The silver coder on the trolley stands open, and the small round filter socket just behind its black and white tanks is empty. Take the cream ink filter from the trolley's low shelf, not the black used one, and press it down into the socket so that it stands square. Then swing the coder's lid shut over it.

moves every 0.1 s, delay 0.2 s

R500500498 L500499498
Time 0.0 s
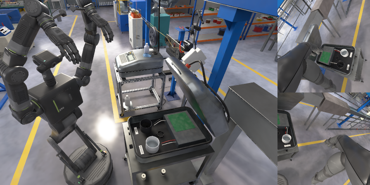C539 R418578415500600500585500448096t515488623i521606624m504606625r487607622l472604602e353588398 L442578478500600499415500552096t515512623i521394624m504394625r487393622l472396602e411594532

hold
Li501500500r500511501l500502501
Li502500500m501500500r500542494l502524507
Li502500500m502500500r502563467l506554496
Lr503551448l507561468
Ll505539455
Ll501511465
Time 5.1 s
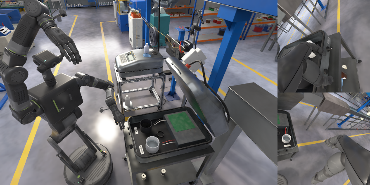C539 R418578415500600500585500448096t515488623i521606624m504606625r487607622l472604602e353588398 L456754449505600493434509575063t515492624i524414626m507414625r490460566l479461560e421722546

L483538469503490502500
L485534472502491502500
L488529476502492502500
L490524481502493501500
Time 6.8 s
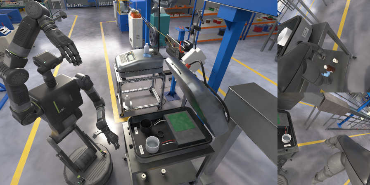C539 R418580415500600500585500448096t515488623i521606624m504606625r487607622l472604602e353590398 L443786426500600500416500555063t515492624i524414626m507414625r490460566l479461560e402746515

R501525498e499522495 L501525499500500501500e493525497
R501528498e498522492 L500528499e493525497
R501526498e499522494 L500526499e494524498
R501522498e501522498 L500523500e495524498
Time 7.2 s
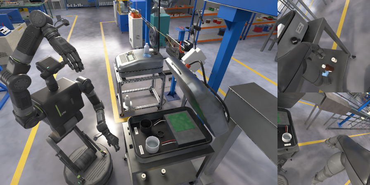C539 R418589414500600500585500448096t515488623i521606624m504606625r487607622l472604602e353598397 L443795426500600500416500555063t515492624i524414626m507414625r490460566l479461560e399755514

R501521498e501521499 L500522500e496523498
R501522499501500501500e500521499 L500522500e496523498
R501521498e501521500 L500520499e497523498
R502522498e502522499 L500521499501500500500e497523498
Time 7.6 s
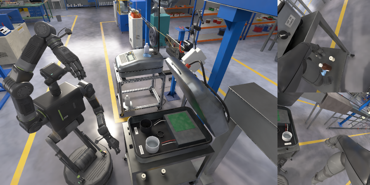C539 R418600414500600500585500448096t515488623i521606624m504606625r487607622l472604602e353607395 L443806426499600500416499555063t515492624i524414626m507414625r490460566l479461560e397766514

R504522497e504522498 L500521499e498523498
R509526494501500501500e508523495 L500521499e497523499
R512528492501500502500e511525494 L500521500e497523499
R515531490502500503500e513526492 L500523500e496523499
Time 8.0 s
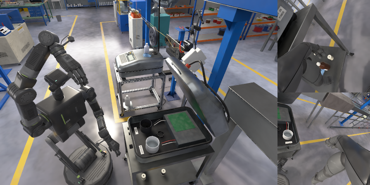C539 R419609414499600501585501448096t515488623i521606624m504606625r487607622l472604602e353616394 L443815426499600501416499555063t515492624i524414626m507414625r490460566l479461560e395775513

R515531490502500503500e514526492 L500522500e497523499
R515531489502500503500e515527492 L500521500e497523499
R516533488502500503500e515528491 L500522500e497524498
R517533489502500503500e516528492 L500522499e497524498
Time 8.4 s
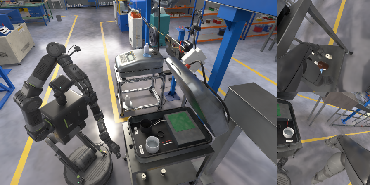C539 R425622410496600503585505448096t515488623i521606624m504606625r487607622l472604602e358627391 L443824426499600501416499555063t515492624i524414626m507414625r490460566l479461560e394785512

R518535488502500503500e517529490 L499522499e497524498
R519536488502500504500e518529489 L500522500e497524498
R518536488502500504500e518529489 L500522500500500501500e496523498
R517533489502500503500e517528491 L500520500e497523498
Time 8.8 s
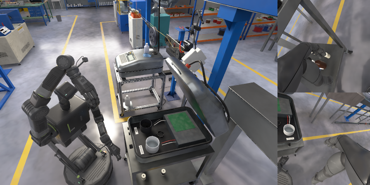C539 R431636406491599506585510448096t515488623i521606624m504606625r487607622l472604602e365639387 L443834426499600501416499555063t515492624i524414626m507414625r490460566l479461560e393795512

R517535488502500503500e518530490 L499520500e497523498
R519538488502500504500e520532489 L499521500e497524498
R520539487502500504500e520532489 L500521500e496524498
R521540487503500504500e520532487 L500521499e496523497
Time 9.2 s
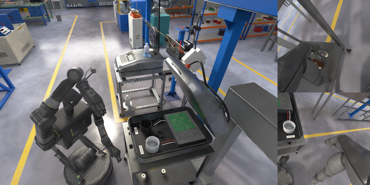C539 R439651401486599509584516448096t515488623i521606624m504606625r487607622l472604602e373651383 L442843426498600501416498555063t515492624i524414626m507414625r490460566l479461560e391805511

R519540487503500504500e520533487 L499520500e496523497
R519541487503500504500e520534488 L500520500e496524497
R520542487502500504500e521535488 L500520500e495524497
R520543487502500504500e522535488 L500519500e495523497
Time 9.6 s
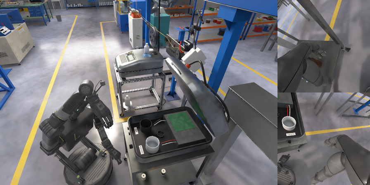C539 R448669396480597513583523449096t515488623i521606624m504606625r487607622l472604602e381665378 L442852426498600501416498554063t515492624i524414626m507414625r490460566l479461560e390815510

R520544487503500505500e522536487 L499519500500500499500e494523496
R518543488503500505500e521536488 L500518500e493523496
R516539489503500504500e520535491 L500515499e493523495
R513531491502500503500e519533497 L500511500e494523494
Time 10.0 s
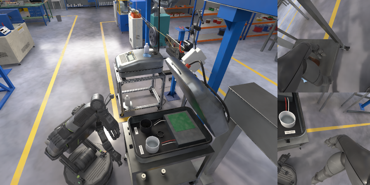C539 R457687391474595516581531450096t515488623i521606624m504606625r487607622l472604602e390680373 L443861426499600501416498555063t515492624i524414626m507414625r490460566l479461560e388825509

R510523494501500502500e515525498 L500508500499500499500e493517494
R505514497501500501500e509515498 L500504500e493509495
Re503505498 L500499500e495501496
hold
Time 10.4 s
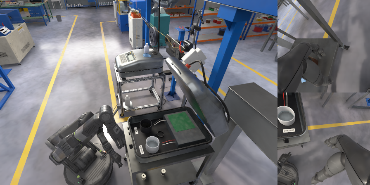C539 R463702387469593519579536451096t515488623i521606624m504606625r487607622l472604602e398693370 L443866426499600501416499555063t515492624i524414626m507414625r490460566l479461560e385834506

R500501500
L499502500
hold
L500500499
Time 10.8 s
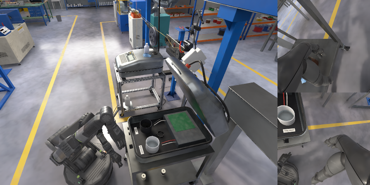C539 R463702387469593520579537451096t515488623i521606624m504606625r487607622l472604602e398694370 L443866426500600500416500555063t515492624i524414626m507414625r490460566l479461560e383834505

L503500499e507502500
L508501498500499500500e515505500
L514502496500498500500e525508499
L521504494500497500500e534510498
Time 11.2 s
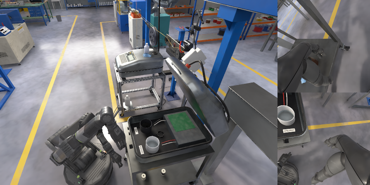C539 R463703387469593520579537451096t515488623i521606624m504606625r487607622l472604602e398694370 L444866426500600500416500555063t515492624i524414626m507414625r490460566l479461560e384834505

L529507493500497500500e543509499
L535510493500496500500e548507498
L541514493500496499500e543506494
L544517493500497500500
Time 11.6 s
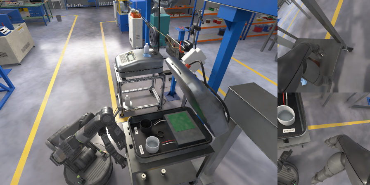C539 R463703387469593520579537451096t515488623i521606624m504606625r487607622l472604602e398694370 L452868423500600500414500552063t515492624i524414626m507414625r490460566l479461560e397838505

L545520494500498500500
R498499500 L546522495500498499500
L544524496
L544525496499499500500
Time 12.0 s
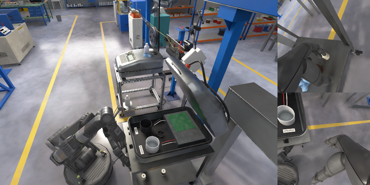C539 R464703387469593520579537451096t515488623i521606624m504606625r487607622l472604602e398694370 L471876420499600501412499548063t515492624i524414626m507414625r490460566l479461560e413840501

L545526497
L544525497500499499500
L540523497500499499500
L536520497
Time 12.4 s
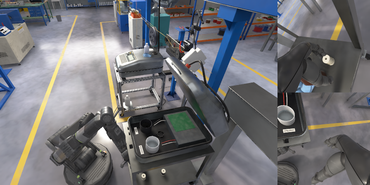C539 R463703387469593520579537451096t515488623i521606624m504606625r487607622l472604602e398694369 L490887419499600500411499546063t515492624i524414626m507414625r490460566l479461560e424840496

L529516498
L522512498
L514508499500499499500
L509504499
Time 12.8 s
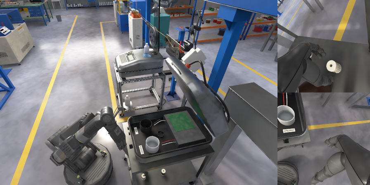C539 R463703387469593520579537451096t515488623i521606624m504606625r487607622l472604602e398694369 L506896418500600500411500545063t515492624i524414626m507414625r490460566l479461560e434838490

hold
hold
hold
hold
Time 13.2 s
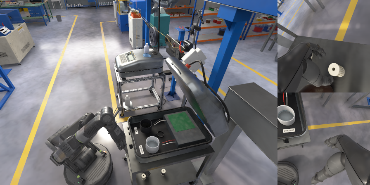C539 R463703387469593520579537451096t515488623i521606624m504606625r487607622l472604602e398694369 L510899417500600500410500545063t515492624i524414626m507414625r490460566l479461560e437837487

hold
L499498500
hold
L499498500
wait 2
L499502500
L499507501
L499513501
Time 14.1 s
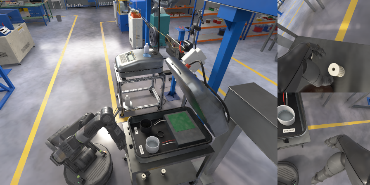C539 R463703387469593520579537451096t515488623i521606624m504606625r487607622l472604602e398694369 L510898417500600500411500545063t515492624i524414626m507414625r490460566l479461560e437837487

L499518501
L500523500500501500500
L500525500
L499522501500500500500
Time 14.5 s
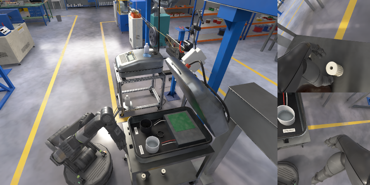C539 R463703387469593520579537451096t515488623i521606624m504606625r487607622l472604602e398694369 L510904418500600500410500545063t515492624i524414626m507414625r490460566l479461560e437838486

L499518501
L500512500
L500507500
L499503500
